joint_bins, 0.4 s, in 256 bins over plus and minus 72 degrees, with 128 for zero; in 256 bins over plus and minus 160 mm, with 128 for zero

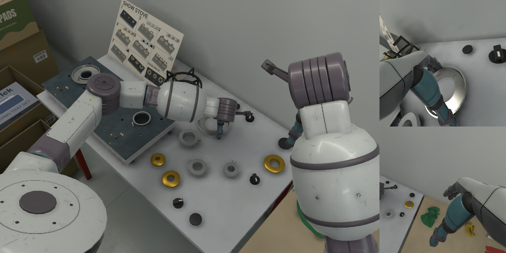R joints 136 36 -51 95 72 -115 48, 718 -171 582, 0 0 -100, 100 0 0, 119, tips 21 -14 152, 30 130 154, 6 130 155. L joints 115 36 -96 79 49 -95 107, 892 302 15, -4 8 -100, -46 -89 -5, 119, tips 20 26 146, 31 -131 152, 6 -131 154. Torso joints 367. Base. Camera 188 -366 1183, 40 48 -78, 77 -63 1

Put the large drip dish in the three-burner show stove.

128 128 128 128 128 128 128 255 128 128 128 128 128 128 128 128 128 130 129 129 129 129 126 127 254 128 128 128 128 128 128 128 131 128 128 128 128 128
